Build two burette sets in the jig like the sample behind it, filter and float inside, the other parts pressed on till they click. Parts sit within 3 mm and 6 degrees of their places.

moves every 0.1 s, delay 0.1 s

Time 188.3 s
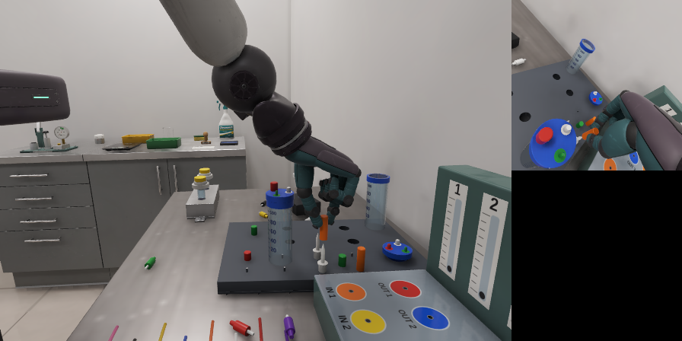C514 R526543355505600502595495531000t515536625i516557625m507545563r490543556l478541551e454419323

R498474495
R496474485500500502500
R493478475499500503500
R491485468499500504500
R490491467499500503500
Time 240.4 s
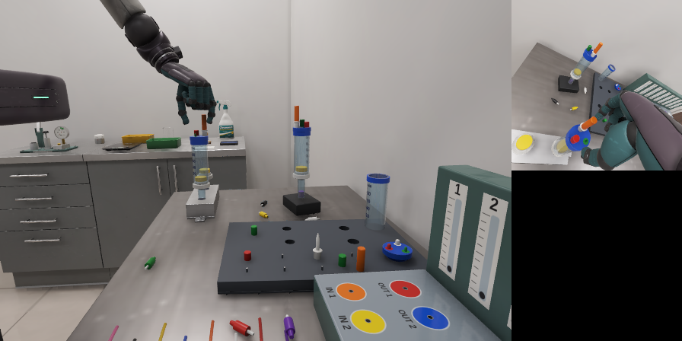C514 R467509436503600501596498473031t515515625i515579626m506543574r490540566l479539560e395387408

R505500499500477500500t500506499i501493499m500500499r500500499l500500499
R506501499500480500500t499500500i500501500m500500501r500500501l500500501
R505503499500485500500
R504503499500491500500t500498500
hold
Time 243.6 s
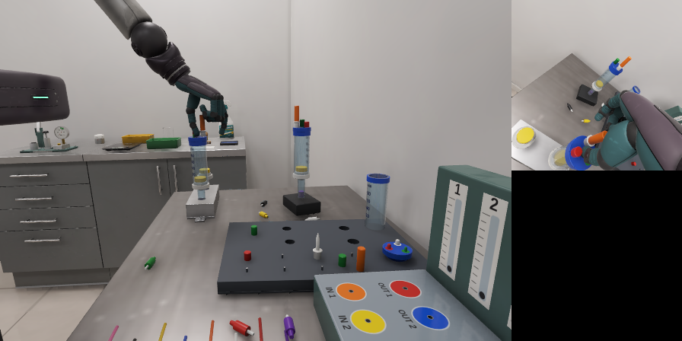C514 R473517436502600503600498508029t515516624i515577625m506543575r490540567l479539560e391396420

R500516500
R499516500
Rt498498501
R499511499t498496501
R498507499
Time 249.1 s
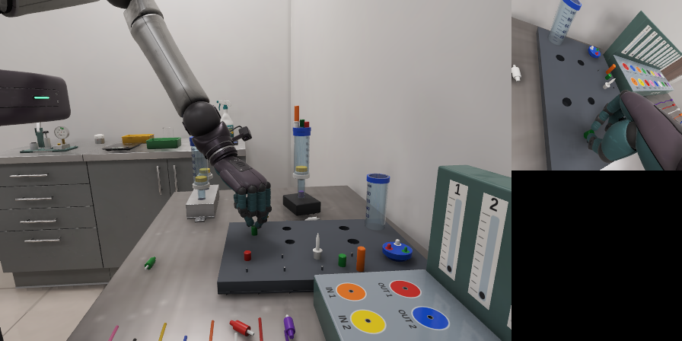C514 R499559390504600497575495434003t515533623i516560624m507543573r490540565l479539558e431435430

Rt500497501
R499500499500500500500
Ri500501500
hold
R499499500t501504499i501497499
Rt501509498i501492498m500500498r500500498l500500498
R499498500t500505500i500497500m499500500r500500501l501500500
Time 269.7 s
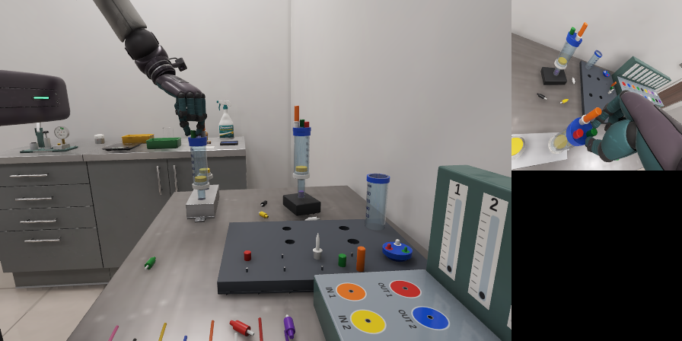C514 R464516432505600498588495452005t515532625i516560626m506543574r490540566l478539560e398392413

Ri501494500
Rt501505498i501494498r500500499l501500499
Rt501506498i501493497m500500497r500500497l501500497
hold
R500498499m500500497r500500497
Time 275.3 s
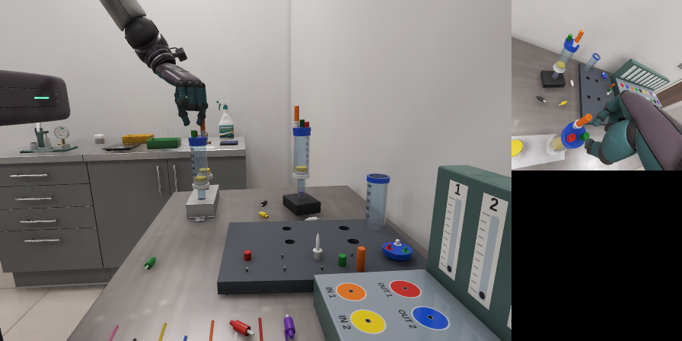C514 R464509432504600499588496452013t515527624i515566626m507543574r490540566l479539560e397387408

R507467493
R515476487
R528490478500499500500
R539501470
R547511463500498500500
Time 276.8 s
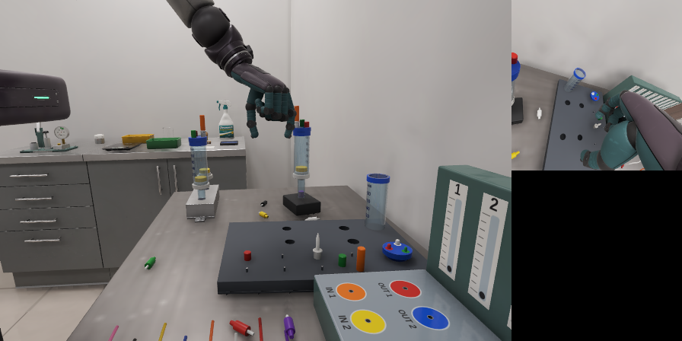C514 R511516399502600498590497457037t515511624i515582626m506543574r490540566l479539560e428396403

R551529459501498499500
R551530459500498499500
R551530460
R550531460500498500500
R550532461
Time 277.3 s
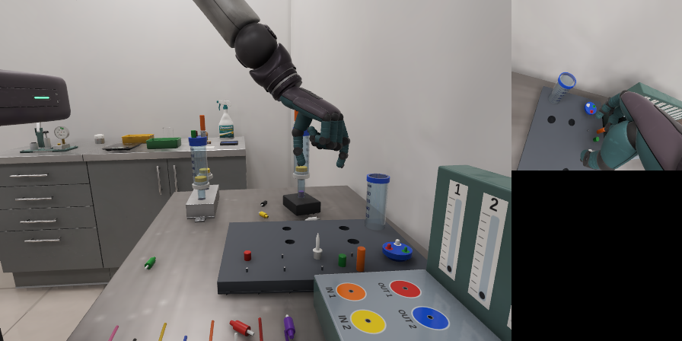C514 R533528383502600499591498459037t515511624i515582626m506543574r490540566l479539560e448409395

R549534461500498500500
R547537463e537547454
R542542466501498499500
R535545471
R523546480
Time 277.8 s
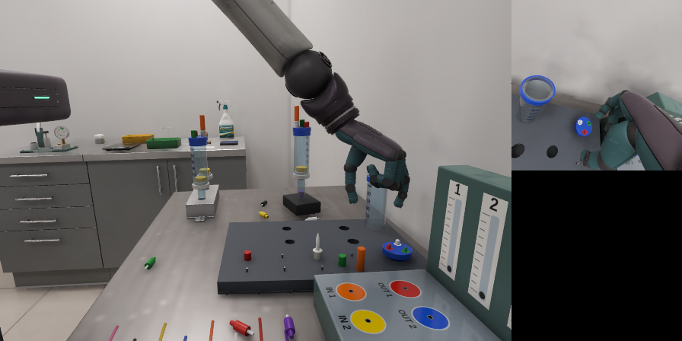C514 R553543369501600499592498462037t515511624i515582626m506543574r490540566l479539560e465427377

R512543489500499499500
R504535496
R501526499
R500516499500500500500
hold
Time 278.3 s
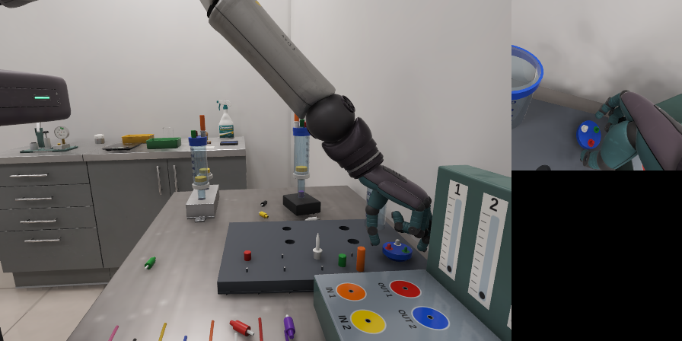C514 R560559364502600499593498463037t515511624i515582626m506543574r490540566l479539560e471443373

hold
hold
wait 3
R498498500
hold
hold
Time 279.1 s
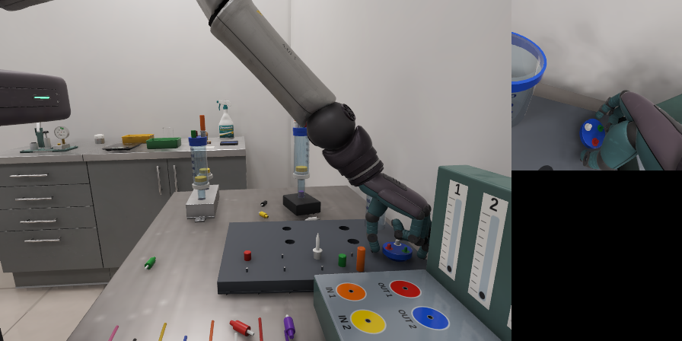C514 R560561364501600499593498463037t515511624i515582626m506543574r490540566l479539560e471445373

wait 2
R498499499t500504500i500498500
Rt501509499i501493499m500500499r500500498l500500499
Rt500506500i500496500m500501500r499500500l500501500
R498500500t500504500i499495500r500500501l501500500
Rt500503500i499496500m500500501r500500501l500500501
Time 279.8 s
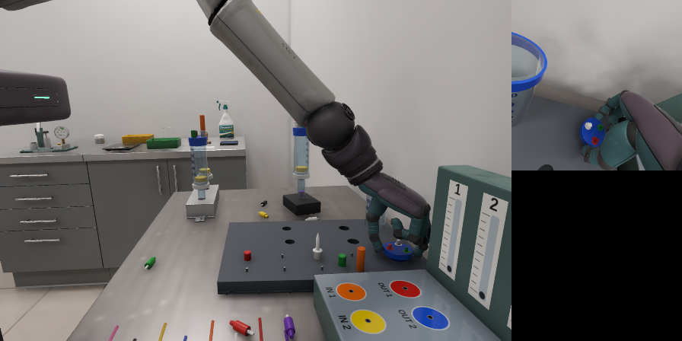C514 R560561364501600499593498463028t515518624i516578625m506544574r490540566l479539559e471445373

Rt500503500i500495500
Rt500501500i501497500
R498499499t500507499i501491499m500500498r500500498l500500498
Rt501513498i502485497m500500497r500500497l501500497
Rt501515497i502484496m500500497r500500497
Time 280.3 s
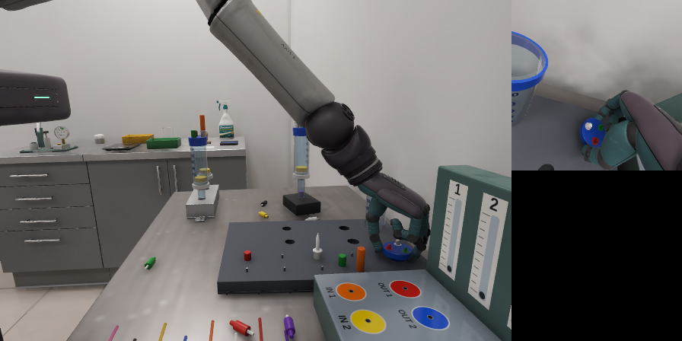C514 R560561364501600499593498463026t515519624i515575626m507544573r490540565l478539559e471445373

R499495499t501517497i502484497m500500497r500500497l501501497
R499488499m500500497r500500497
R499478500m500500497r500500497l501500498
R499466502500501500500m500500497r500500497l500500498
R500455507500502500500
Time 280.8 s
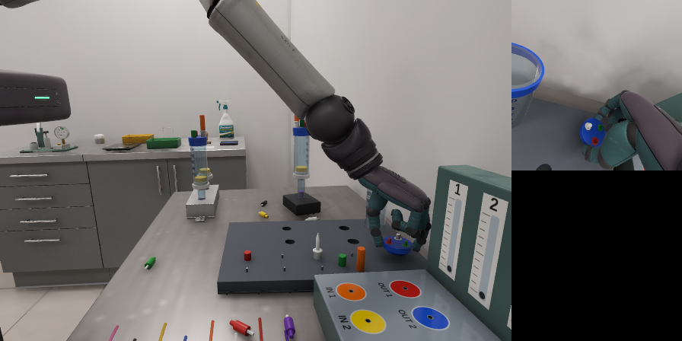C514 R560558364501600499593498463025t515519624i516574625m507544569r490540561l479540555e471443373

R501447513500503500500m500500497r500501497l500500498
R503445521500503500500e489465499
R504447531500503500500t502516497m500500497l500501498e489471503
R506454538500503500500
R507463543500503500500m500501498r499501499
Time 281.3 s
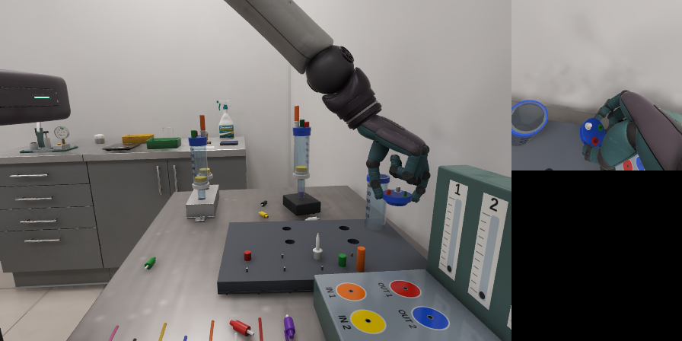C514 R561537372502600499591498459025t515519624i516574625m507544564r490541558l479540552e467429373

R507474543500503500500
R506485539500503500500
R504494533r500501499l500501499
R503500525
R502501516
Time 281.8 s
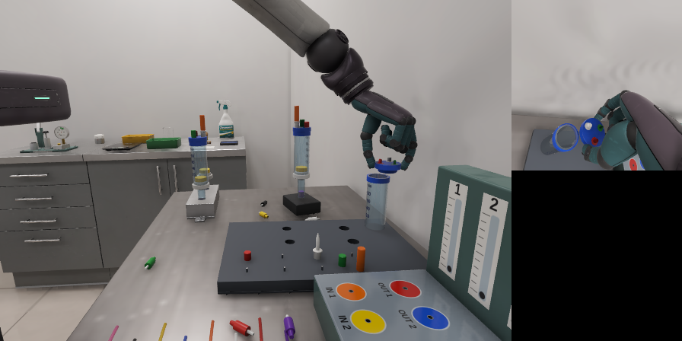C514 R564529388501600499590498456025t516519624i516574625m507545563r490542556l478541551e465428379

hold
R499501503
hold
hold
hold
R498500505501500500500
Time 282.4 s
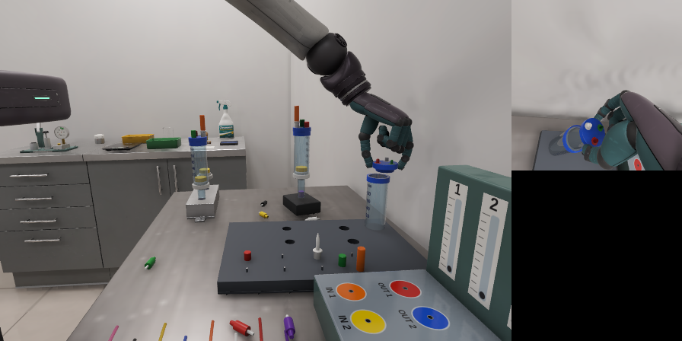C514 R564530391502600499589498455025t516519624i516574625m507545563r490542556l478542551e465430382

R496501510
R496504512
R496506510501500501500
R497508505
R498508502
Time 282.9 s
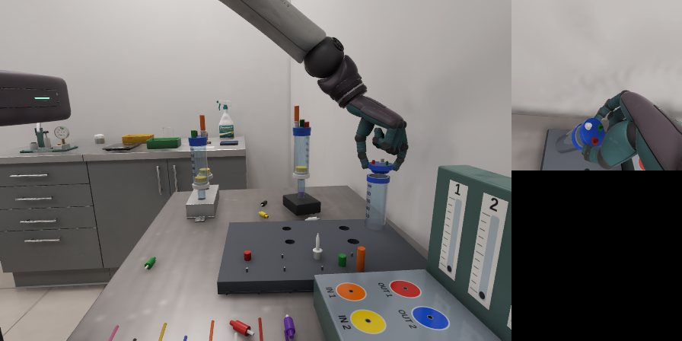C514 R563532395501600500589499455025t516519624i516574625m507545563r490542556l478542551e465431383

R498508500
R498507500
hold
hold
R499500499
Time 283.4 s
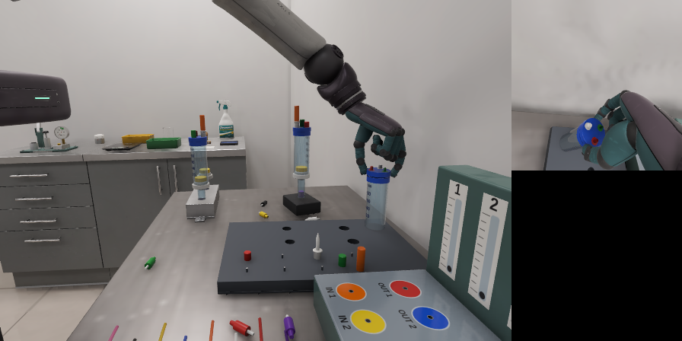C514 R563535395500600500589500455025t516519624i516574625m507545563r490542556l478542551e466433384

hold
hold
Rt500508499i500492499
Rt500501500i500499500
Rt500498500i500502500
Rt500496500i500504500
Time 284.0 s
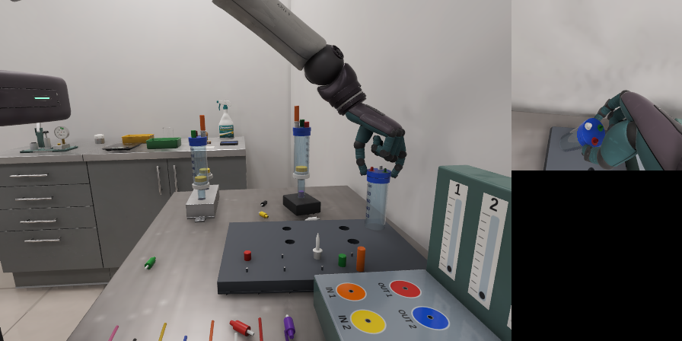C514 R563535395500600500589500455027t515518624i515575626m507545563r490542556l478542551e466433384

Rt500493500i500507500m500499503r500499502l500499501
Rm500500506r500497503l501497503
Rm500500506r500499506l500499504
Rt500499500m500500506r500499504l500499503
R498495499m500499505r500500503l500501504
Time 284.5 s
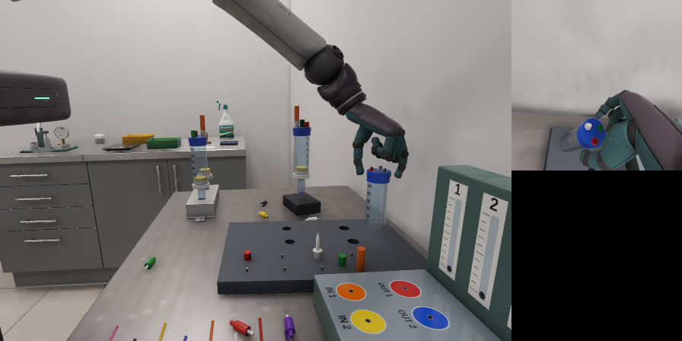C514 R563535395500600500589500455037t515511624i515582626m507544569r490540561l478540554e466433384

R498489499m500499504r500500502l501499504
R499481499r500500502l501499504
R501474498r500500502
R504473496m500500501r500500502
R509478494501500499500r500500502
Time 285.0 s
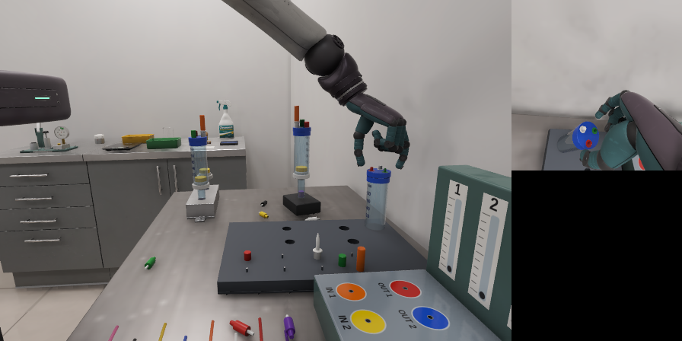C514 R563529395500600500590500455037t515511624i515582626m507543574r490540564l479539559e465430383

R513488492t500505500i500496500
R516501490
R515510490501501500500i500496500
R512513492t500504499i500496499m500500499
R506511495t500499500i500499500m500501500
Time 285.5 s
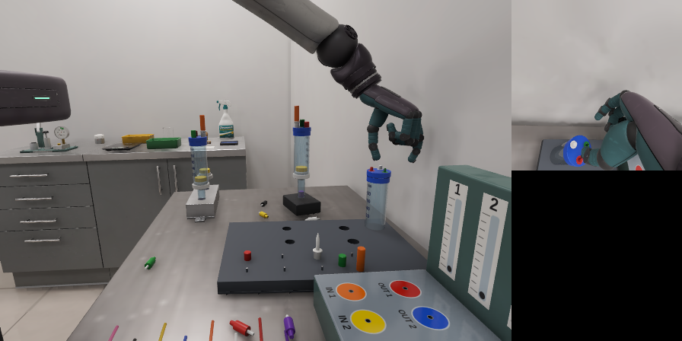C514 R569527392501600501589500455030t516516624i515578626m507543574r490540566l479539559e467432380

R502506497t499500500
hold
hold
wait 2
R498502500
R498504500
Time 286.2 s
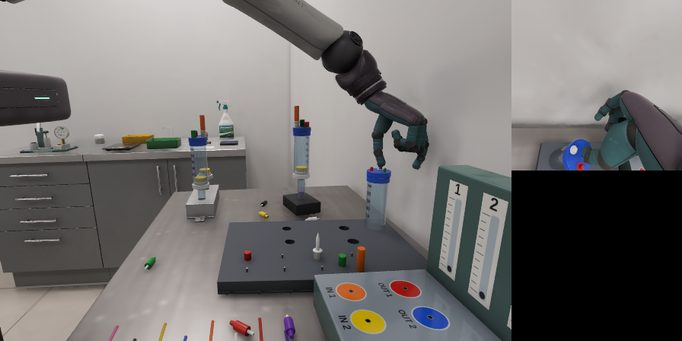C514 R571530391501600502589500455030t515516624i515578626m507544574r490540566l479539559e468436379

R498506500
R499507500
hold
hold
Rt501500500
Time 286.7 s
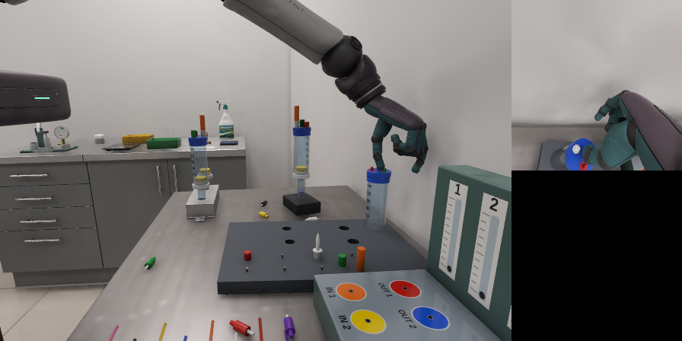C514 R571532392501600502589500455030t514516624i515578626m507544574r490540566l479539559e468438380

hold
R498502499
hold
R498504499
R498508499
R498511500
R498515500
R498517500
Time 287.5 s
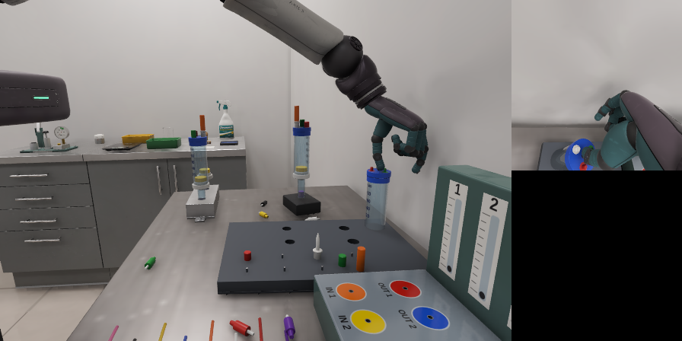C514 R571532392501600502589500455031t514515624i515578626m507544574r490540566l479539559e469439379

R497517499t502502501
R497514499
R496509499t504503502
R497506499t504503501
R497503499
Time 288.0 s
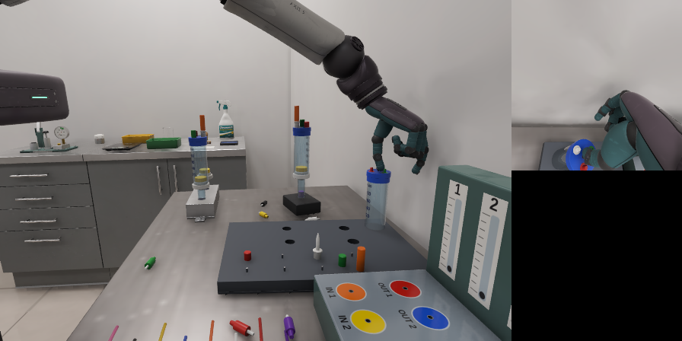C514 R571532392500600503589501455031t514515624i515578626m507544574r490540566l479539559e469440379

R497502499
hold
R498501499
hold
hold
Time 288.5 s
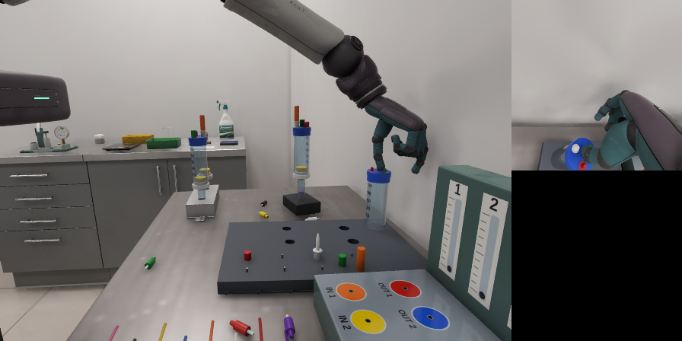C514 R571532392500600502589501455029t516516625i515578626m507544574r490540566l479539559e469439379

R498501499t501501500e501501497
R498500499e501501497
R498499499e500500498
R498496499
R496490499500499499500t500500499
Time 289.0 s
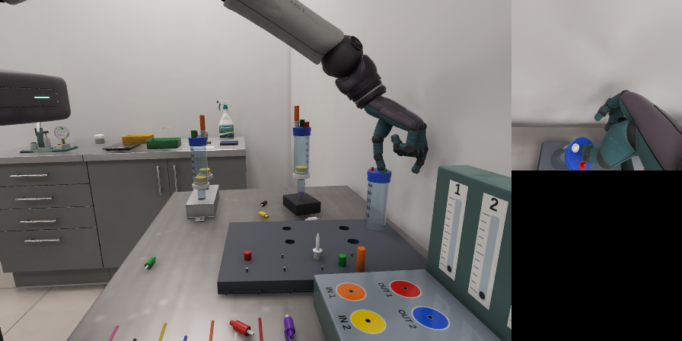C514 R571532392501600502589500455029t516517625i515578626m507544574r490540566l479539559e469438378

R492483497500497499500
R481481493500494499500t499499500
R467485488500492499500t499499500
R452494484499488499500
R440504481499486499500t499506500i500494500
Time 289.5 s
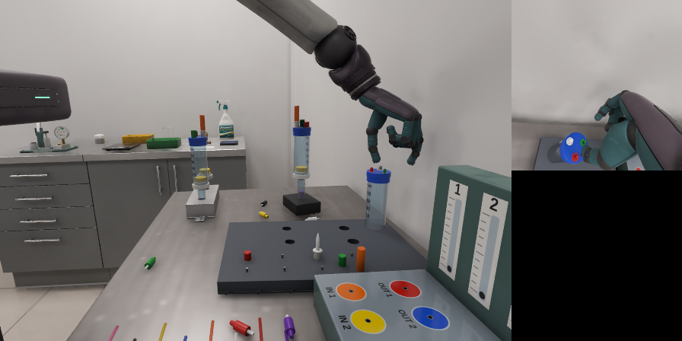C514 R566527390502600502591499460029t516517624i515578626m507544574r490540566l479539559e466428377

R433513479499484499500t499502500i500498500
R430520478500483500500t500507499i500493499m500499499r500500499l500500499
R429525477500483500500t500504500i500494500m500499500r500500501l501500500
R429527478500483500500
R431527478500484500500t500502500i500496500r500500501l500500501
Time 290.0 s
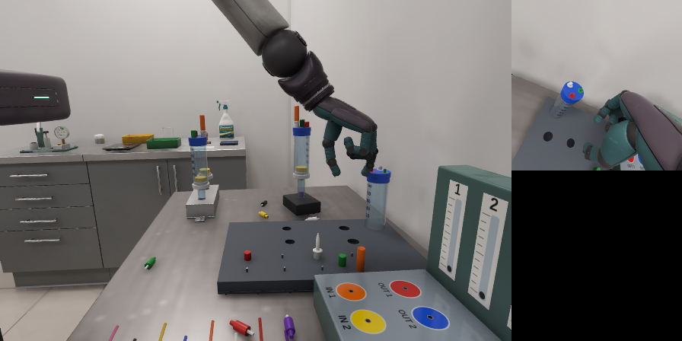C514 R542532382503600501598497480019t515523624i515571625m507543574r490540565l479539559e455414387

R435525477500484499500t500503500i500496500
R438527476500484498500t500503500
R439529477499483498500t500503500e499542531
R441532480499483498500i500496499e504545522
R444533482499484498500t500508498i501490497m500501498r500501498l500501498e508546513
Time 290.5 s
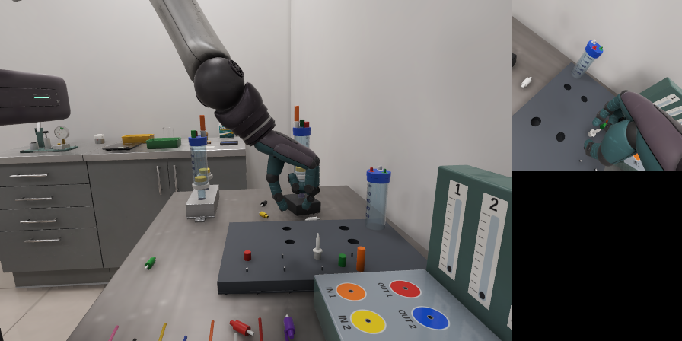C514 R515545373503600502600497503013t516526624i516566626m507543574r490540566l479539560e449427410

R452533484500486498500t500501500i500497499m500501500r500500499l500500499e511546506
R461531486500488499500t500506499i500495499m500500499r500500498l501500498e511542502
R474527491t500497501i499506502m500500501r500500501l501500501
R485523495
R493515498t499497501l500500501
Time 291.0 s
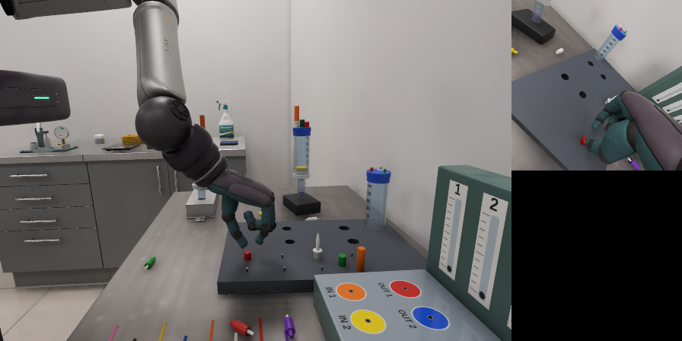C514 R497558366505600501597495522005t516531623i516560624m507544573r490540565l479539558e453444414

R497508499
hold
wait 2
Rt500502500i500498500
Ri500499500
R500499500t500506500i500494500
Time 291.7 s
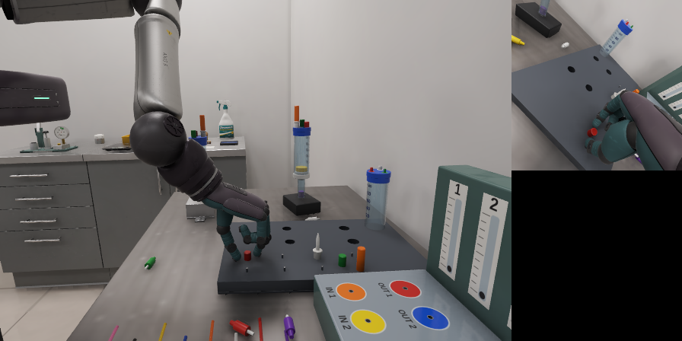C514 R496562366505600502597495523010t515529624i515564626m507544574r490540566l479539559e454448413

Ri500494500
Rt500505500i501494500
Rt500505500i501493500
Rt501503499i501495499
Rt501509497i501490496m500500498r500500498l500500498
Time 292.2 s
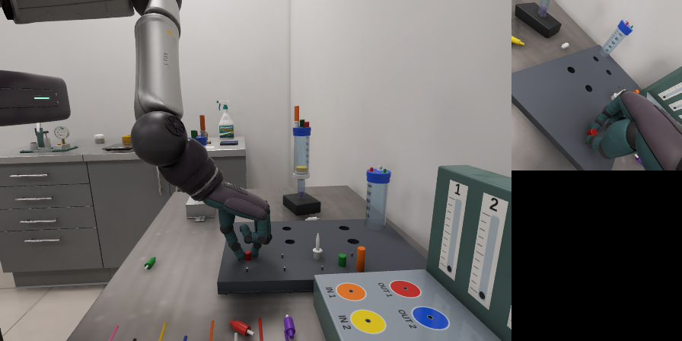C514 R496561366505600502597495523002t515534625i516558627m507544574r490540566l479539559e454447413

Rt502515494i503485493m500500497r500500497
Rt502517494i503485494m500500497l501500497
R499498499i503484494m500500497r500500497
R500492500500499500500m500500497r500500497l501501498
R504484501500498499500m500500497l500500498
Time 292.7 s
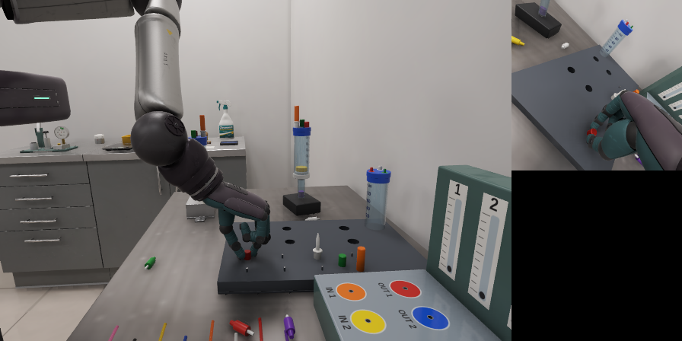C514 R496561366505600502597495523000t515535624i517557626m507544570r490540562l479539556e454447413

R514475506500494499500m500500497r500500497l500500498e496479500
R527468511500490500500e496474497
R540465517500486500500m500500497r500501497l500501498
R549463521500483500500
R554463523500482500500m500500497r500501498l500501498e501477488
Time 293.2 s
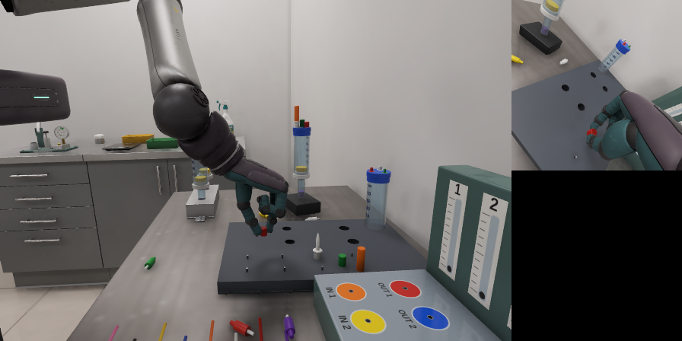C514 R506551371505600502594495534000t515535624i517556626m507544566r490541558l479540553e453439412

R556463524500481500500e503483487
R557465524500481500500e506490486
R558466525500481499500t503516495m500501499r499501499l500501499e509496485
R559468524500482499500e512503484
R559469525500482499500e514509483
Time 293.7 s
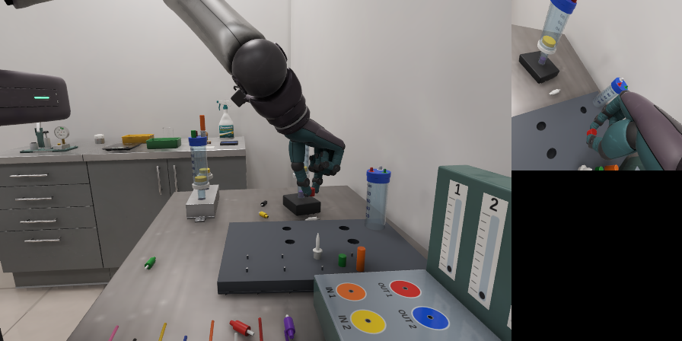C514 R529537381504600503581495558000t515535624i517556626m507545563r490542557l478541551e454433407

R558472525500482500500e517516480
R556474524500482500500
R550479522500484500500
R542484518500487499500
R532490514500491499500
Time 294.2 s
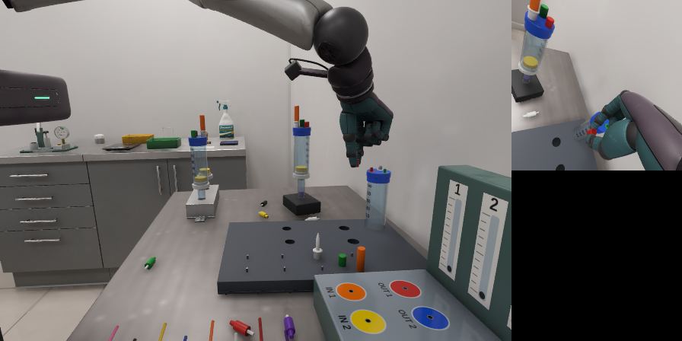C514 R552527392503600504565495576001t515535624i517557626m507545563r490542556l478542551e461438399

R523495510501494499500
R513498506
hold
hold
hold
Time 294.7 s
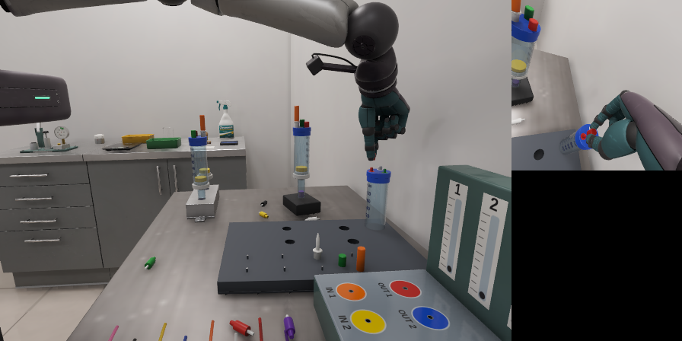C514 R560526395503600505560495580001t515535624i517557626m507545563r490542556l478542551e465444393

hold
R499504499500500500500
R499508499
R499511500
R499510500
R498509500500500500500
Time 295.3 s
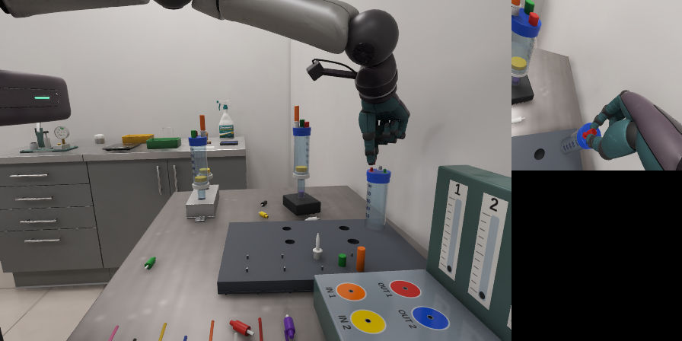C514 R560528395503600505560495580001t515535624i517557626m507545563r490542556l478542551e466446393

R498508499
R498506499
Rt504516495r500501499
hold
hold
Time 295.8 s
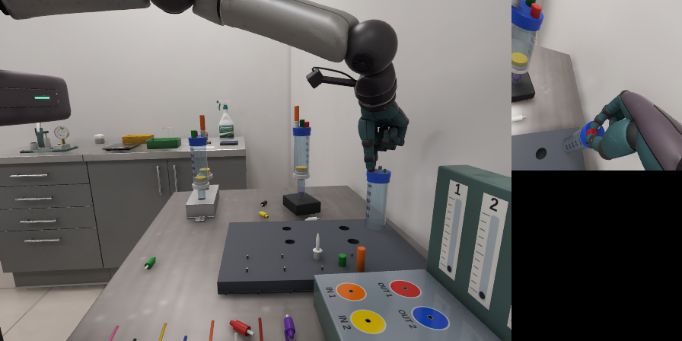C514 R560531396503600505560495580001t516535624i517557626m507545563r490542556l478542551e466448392

Rt502512496i501488496
Rt500504499i500496499
Rt499499500i500501500
Rt499497500i500503500
Rt500495500i500504500
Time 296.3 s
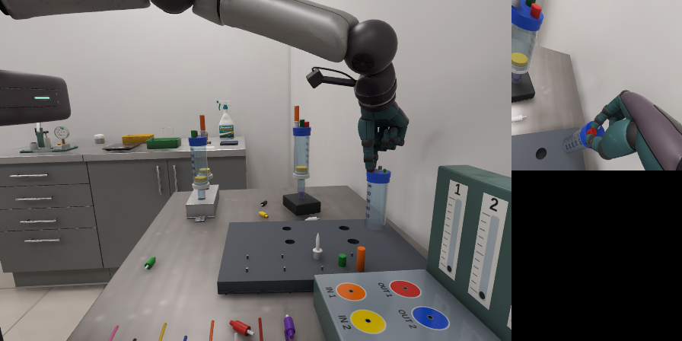C514 R560531396503600505560495580003t517534625i517558626m507545563r490543556l478542551e466448392

Rt499492499i499508499m500499505r500498504l500498504
Rt499496500i499506499m500499504r500499503l500499503
Rm500499507r500498507l501498506
R499498499i499501500r500499504
R499495499m499501504l500500503
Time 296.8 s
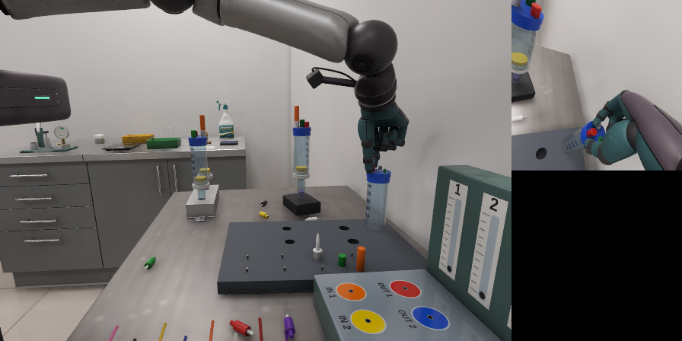C514 R560531396503600505560495580012t516528624i516566625m507544569r490540561l478540556e466448392

R499491500t500494500i500506500m499500502r500500502l500500502
R500488501499500501500t500488500i500511500m500500502r500500502
R502486504m500500502r500500502
R505486508498500502500m500500502r500500502l501500501
R508487513498500502500m500500502
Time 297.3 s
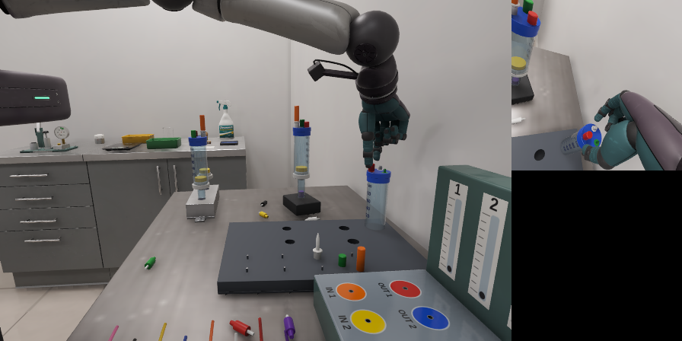C514 R560528396502600504560496580028t515517625i515576625m506544573r490540565l478539559e466447392

R510491515498500502500
R510496514498500502500
R507500510
R504502507
R501503503
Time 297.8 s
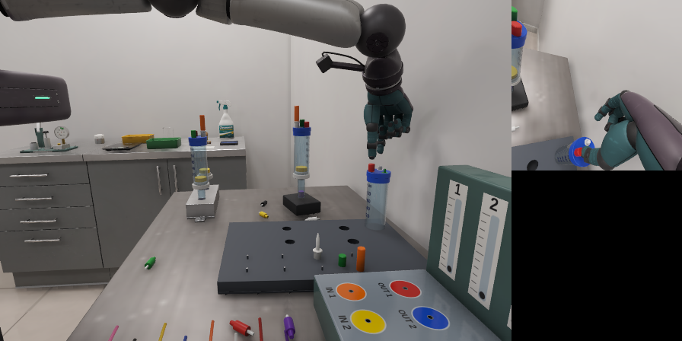C514 R564526402499600501560500580029t515516625i515577625m506544574r490540566l479539559e467450391

hold
hold
R499499500
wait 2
R499500499
R499501499500500501500
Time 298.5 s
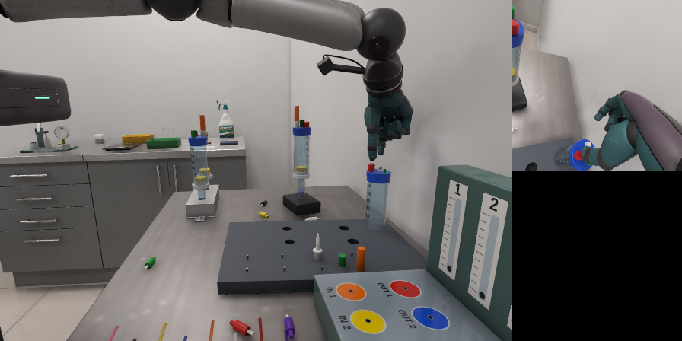C514 R565527403499600501560500580029t515516625i515577625m506544574r490540566l479539559e467451391

R499504499
R499505499
R498505499
hold
hold
